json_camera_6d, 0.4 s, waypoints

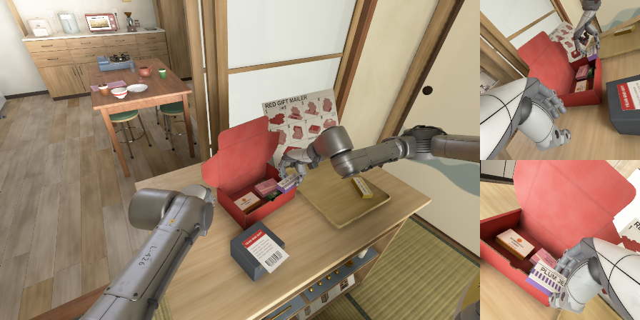R 180 69 826, -1 80 60, -67 -45 59, 35, tips 14 22 134, 26 73 135, 7 73 135, -11 47 60. L -100 158 641, 4 68 73, -29 71 -65, 30, tips 15 -28 134, 25 -74 136, 6 -73 135, -11 -44 71. Base. Camera 667, 1 -80 -60
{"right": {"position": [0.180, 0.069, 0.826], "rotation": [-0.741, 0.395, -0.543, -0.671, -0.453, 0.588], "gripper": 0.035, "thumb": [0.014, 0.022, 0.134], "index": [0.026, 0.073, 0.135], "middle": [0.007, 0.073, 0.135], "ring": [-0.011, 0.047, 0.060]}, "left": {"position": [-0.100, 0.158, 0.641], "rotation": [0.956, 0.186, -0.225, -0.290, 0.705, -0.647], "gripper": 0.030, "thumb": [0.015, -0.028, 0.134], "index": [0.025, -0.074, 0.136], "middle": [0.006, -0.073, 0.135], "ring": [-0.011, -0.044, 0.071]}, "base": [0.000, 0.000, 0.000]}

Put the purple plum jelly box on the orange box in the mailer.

{"right": {"position": [0.031, 0.090, 0.797], "rotation": [-0.787, 0.366, -0.497, -0.617, -0.482, 0.622], "gripper": 0.020, "thumb": [0.015, 0.044, 0.129], "index": [0.024, 0.063, 0.133], "middle": [0.006, 0.064, 0.132], "ring": [-0.011, 0.046, 0.061]}, "left": {"position": [-0.101, 0.158, 0.640], "rotation": [0.956, 0.186, -0.225, -0.290, 0.706, -0.646], "gripper": 0.030, "thumb": [0.015, -0.027, 0.134], "index": [0.025, -0.074, 0.135], "middle": [0.006, -0.073, 0.135], "ring": [-0.011, -0.044, 0.070]}, "base": [0.000, 0.000, 0.000]}
